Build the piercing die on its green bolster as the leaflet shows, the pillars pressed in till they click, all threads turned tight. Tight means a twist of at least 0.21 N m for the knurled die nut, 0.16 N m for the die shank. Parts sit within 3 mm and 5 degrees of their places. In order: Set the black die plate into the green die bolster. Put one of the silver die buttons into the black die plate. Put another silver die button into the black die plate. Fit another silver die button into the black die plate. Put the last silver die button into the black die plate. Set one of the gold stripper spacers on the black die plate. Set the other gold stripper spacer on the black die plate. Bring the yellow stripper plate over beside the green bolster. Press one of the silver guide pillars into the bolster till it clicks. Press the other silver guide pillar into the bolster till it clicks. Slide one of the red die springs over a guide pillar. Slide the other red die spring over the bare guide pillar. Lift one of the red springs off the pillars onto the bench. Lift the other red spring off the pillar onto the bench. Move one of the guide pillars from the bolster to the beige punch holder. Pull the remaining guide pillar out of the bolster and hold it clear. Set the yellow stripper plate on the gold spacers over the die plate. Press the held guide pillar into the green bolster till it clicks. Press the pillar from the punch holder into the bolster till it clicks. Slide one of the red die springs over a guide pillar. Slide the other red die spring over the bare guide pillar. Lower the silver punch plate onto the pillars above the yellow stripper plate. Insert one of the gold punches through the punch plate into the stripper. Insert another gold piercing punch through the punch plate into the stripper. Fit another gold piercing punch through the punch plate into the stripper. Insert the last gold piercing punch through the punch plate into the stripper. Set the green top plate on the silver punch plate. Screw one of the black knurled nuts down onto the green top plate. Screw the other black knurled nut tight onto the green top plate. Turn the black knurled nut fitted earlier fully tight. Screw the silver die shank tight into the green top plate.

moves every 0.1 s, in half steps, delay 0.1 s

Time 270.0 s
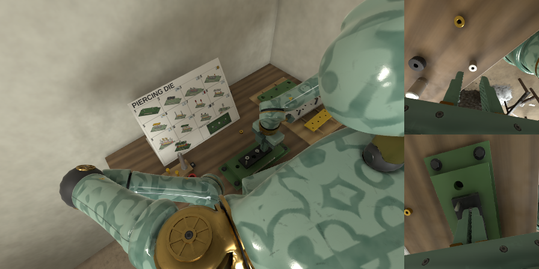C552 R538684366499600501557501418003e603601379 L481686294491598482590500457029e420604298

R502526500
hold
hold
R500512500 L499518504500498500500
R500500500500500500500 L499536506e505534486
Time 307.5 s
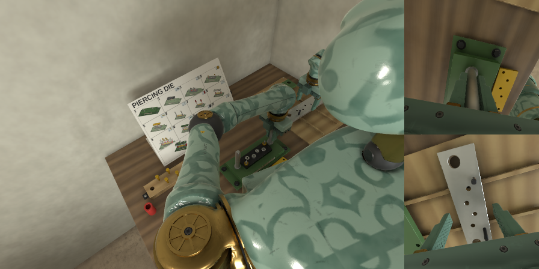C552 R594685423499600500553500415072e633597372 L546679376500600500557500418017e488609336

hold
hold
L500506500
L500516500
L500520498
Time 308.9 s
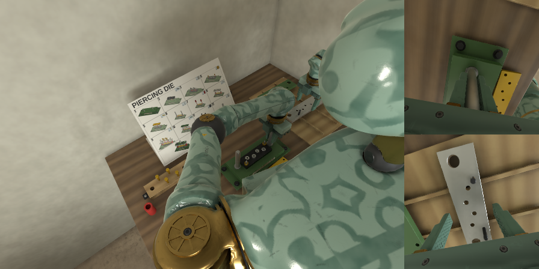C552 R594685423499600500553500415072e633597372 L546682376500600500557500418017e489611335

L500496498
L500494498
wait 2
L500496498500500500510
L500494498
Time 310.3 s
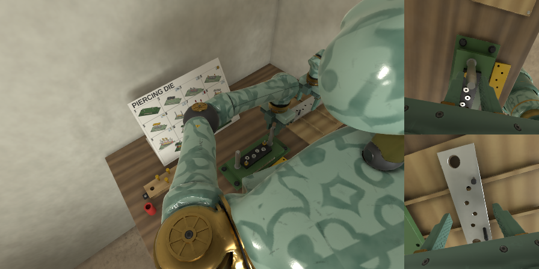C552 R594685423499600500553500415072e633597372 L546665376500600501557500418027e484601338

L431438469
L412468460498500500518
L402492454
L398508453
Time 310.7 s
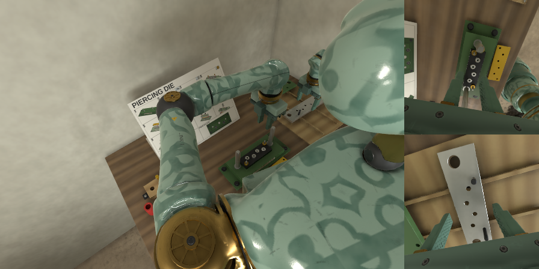C552 R594685423499600500553500415072e633597372 L533651370500600501557501418042e468591337

L400520452
L402528454
L402534454
L405538455
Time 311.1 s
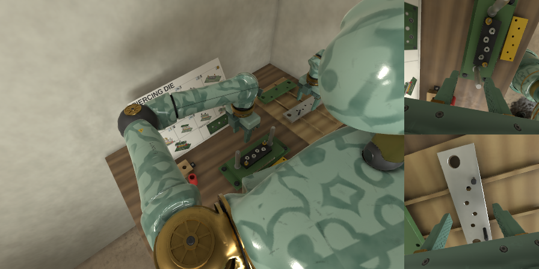C552 R594685423499600500553500415072e633597372 L512654361500600501557501418045e447592329

L405542455
L407544455
L409546456
L410548458
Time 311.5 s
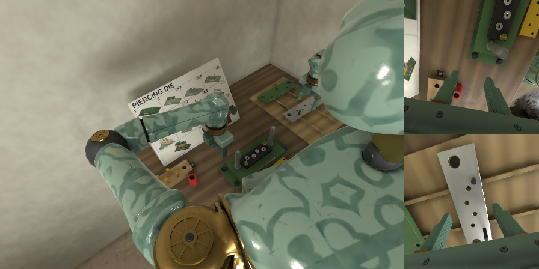C552 R594685423499600500553500415072e633597372 L494661353500600501557500418045e430598314

L412550460
L416552461
L435550468
L456542478
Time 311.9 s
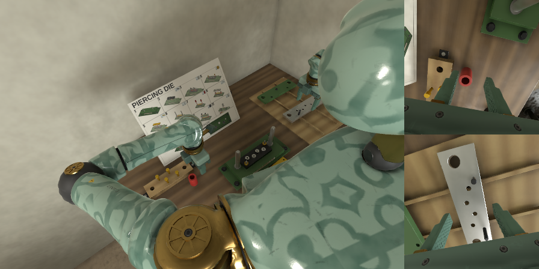C552 R594685423499600500553500415072e633597372 L472673343500600500557500418045e419603297

L477524489
hold
hold
hold
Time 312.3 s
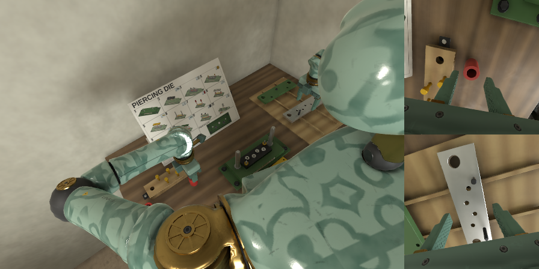C552 R594685423499600500553500415072e633597372 L466679340500600500557500418045e417605291

hold
hold
L502498500
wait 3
L500518500
L500536500
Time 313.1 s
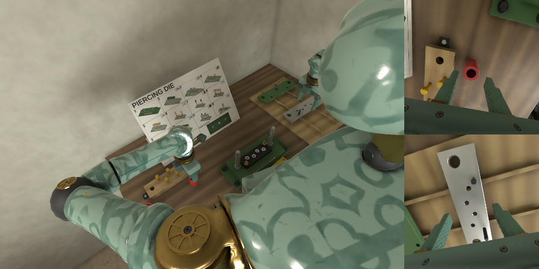C552 R594685423499600500553500415072e633597372 L466679340500600500557500418045e417605291

L500546500
L500546500502500500500
L500530498
L500508498500500500460
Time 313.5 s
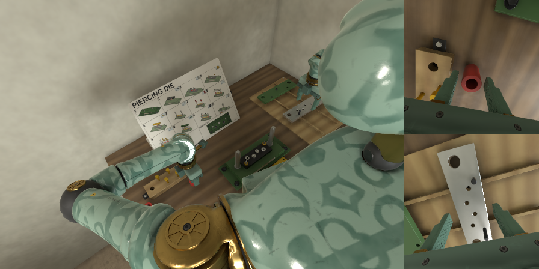C552 R594685423499600500553500415072e633597372 L466689340500600501557500418045e418610292

L500498500500500500460
L500498500500500500463
L500498500
L502494500
L509480502
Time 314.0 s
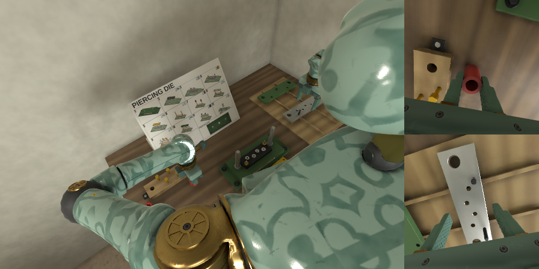C552 R594685423499600500553500415072e633597372 L466689341500600500557500418029e419610291

L519462504
L537442510
L555430514
L563424516
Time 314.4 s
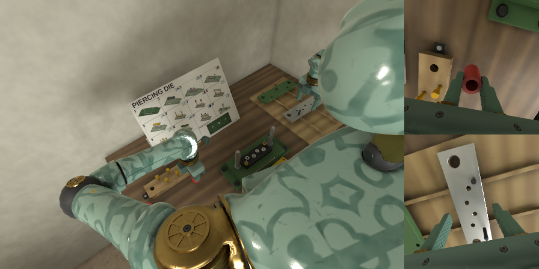C552 R594685423499600500553500415072e633597372 L471682342500600501557501418029e419607294

L565426515
L568430517500500500500
L570432518
L573434520
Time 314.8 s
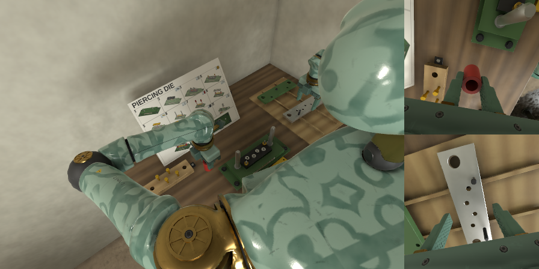C552 R594685423499600500553500415072e633597372 L485666345500600501557501418029e424600307

L575436519
L579442520
L578450518
L563480516
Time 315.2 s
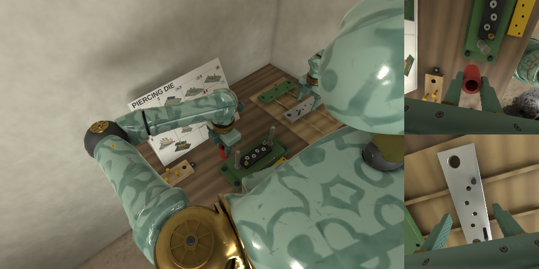C552 R594685423499600500553500415072e633597372 L501653349500600501557501418029e435590320

L542508511
L519514504e517522510
L506504501e502514501
Le500502500
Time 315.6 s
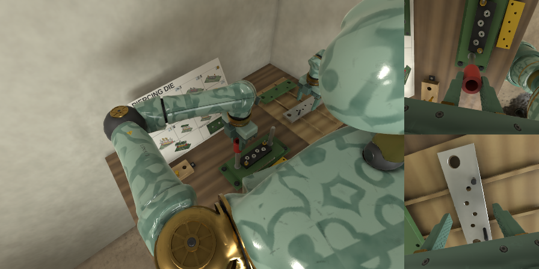C552 R594685423499600500553500415072e633597372 L511652351500600500557500418029e443590327

hold
L500502498
L498512499
L498520499499500502500
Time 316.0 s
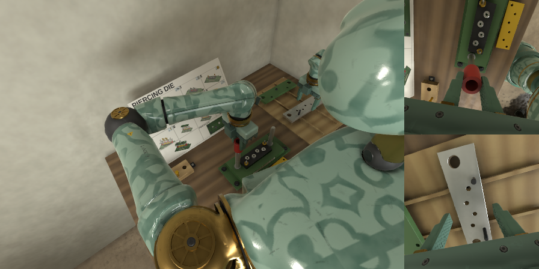C552 R594685423499600500553500415072e633597372 L511651351500600501557500418029e443590327

L500520498
L502518500
L500520500
L500526498
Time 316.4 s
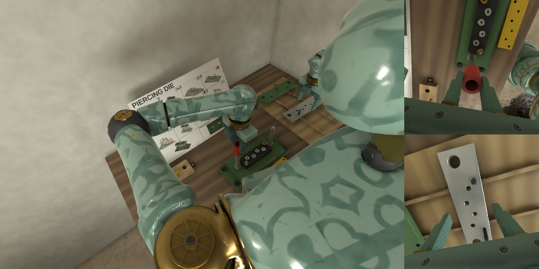C552 R594685423499600500553500415072e633597372 L511655351499600500557500418029e444593327

L500542498
L500556500
L500562500
L500564498
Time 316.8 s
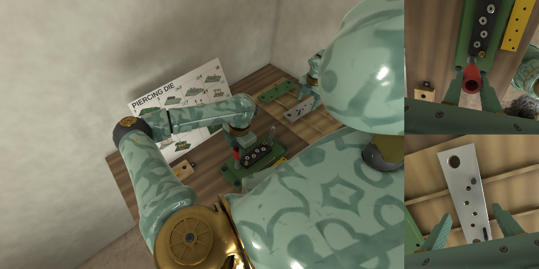C552 R594685423499600500553500415072e633597372 L511665352499600500557500418029e445599326

L500564498
L500560500
L501540498
L500518498
